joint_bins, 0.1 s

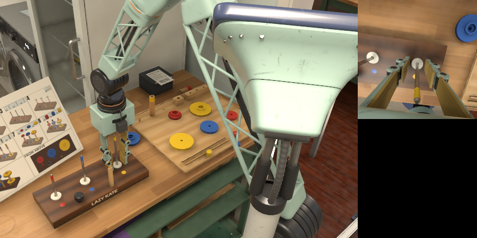R joints -12 27 123 0 30 11, 628 126 61, 0 0 -100, 1 -100 0, 44. Torso joints 22. Base. Camera -236 603 1012, 59 -52 -62, -64 -77 4

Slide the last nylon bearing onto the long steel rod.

128 127 127 128 130 128 64 128 128 128 128
